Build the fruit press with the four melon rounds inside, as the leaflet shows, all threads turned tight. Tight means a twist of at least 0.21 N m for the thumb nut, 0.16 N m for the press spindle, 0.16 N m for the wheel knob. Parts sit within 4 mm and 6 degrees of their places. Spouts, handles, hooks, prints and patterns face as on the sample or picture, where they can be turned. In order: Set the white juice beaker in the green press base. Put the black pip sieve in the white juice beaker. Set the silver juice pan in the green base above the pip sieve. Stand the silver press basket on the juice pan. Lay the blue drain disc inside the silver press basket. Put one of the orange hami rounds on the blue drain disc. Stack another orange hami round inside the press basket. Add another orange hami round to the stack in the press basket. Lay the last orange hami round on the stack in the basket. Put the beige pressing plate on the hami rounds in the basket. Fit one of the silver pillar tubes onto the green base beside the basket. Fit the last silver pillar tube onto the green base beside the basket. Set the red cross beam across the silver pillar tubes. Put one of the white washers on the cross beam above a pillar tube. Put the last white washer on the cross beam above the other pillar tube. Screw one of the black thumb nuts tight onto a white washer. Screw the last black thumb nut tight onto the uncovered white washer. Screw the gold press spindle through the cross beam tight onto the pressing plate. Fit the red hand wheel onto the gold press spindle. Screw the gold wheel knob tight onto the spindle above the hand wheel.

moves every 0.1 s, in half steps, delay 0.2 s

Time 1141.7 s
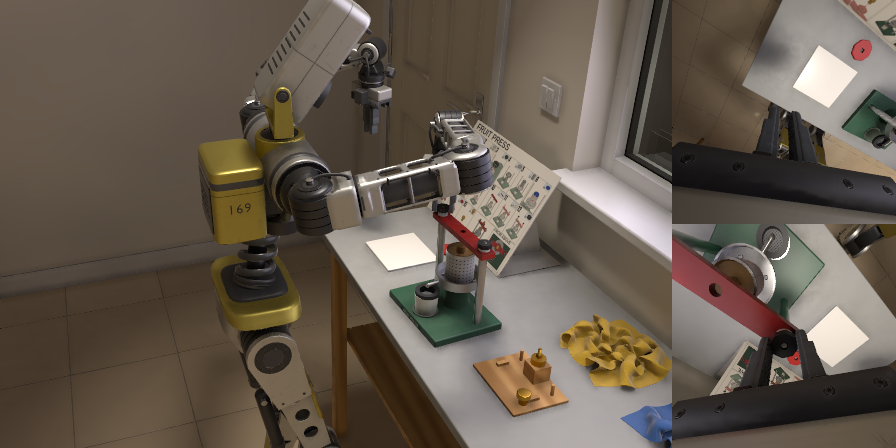C528 R565709651500600501403500525029e565648578 L524688723500600500562500421012e460657745

R500500500500544500500
R500500500500584500500
R500500500500602500500
R500500500500604500500e497486500
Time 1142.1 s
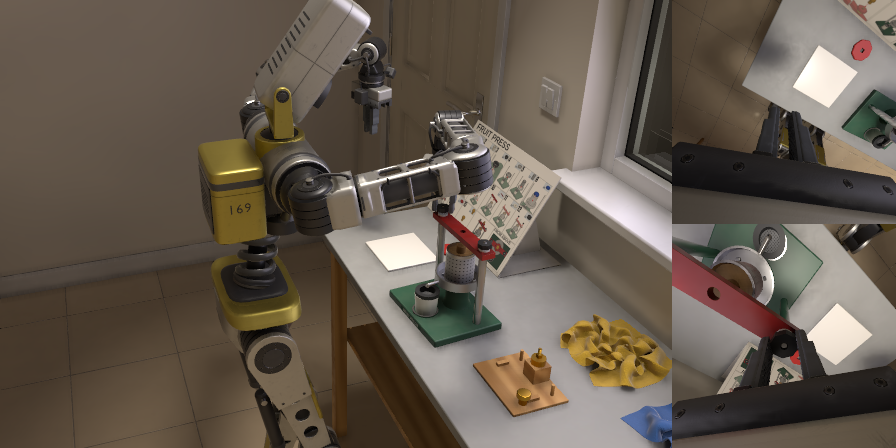C528 R565709651500600500412500547029e565647578 L524688723500600500562500421012e460657745

R500500500500604500500
R501500498500604500500
R501500498502606501500e497484498
R501500498502606501500
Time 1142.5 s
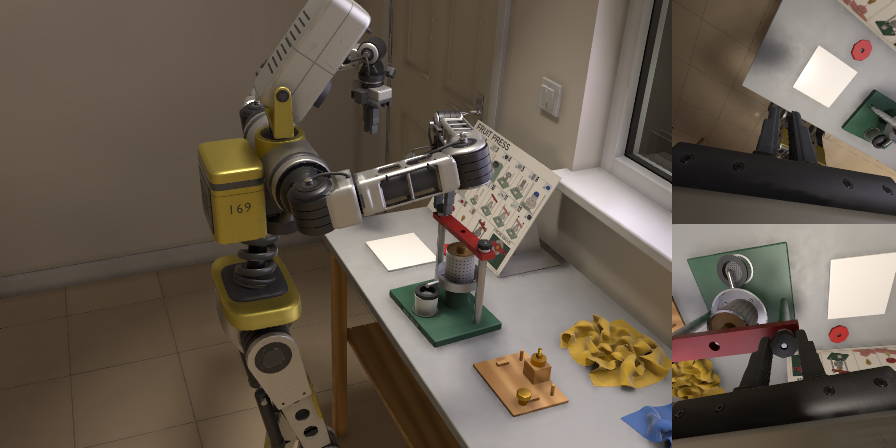C528 R565709651500600500471500596029e564645579 L524688723500600500562500421012e460657745

R501500498500604500500
R501500498500604500500
R500500497502604501500
R500500497502606501500e494482501
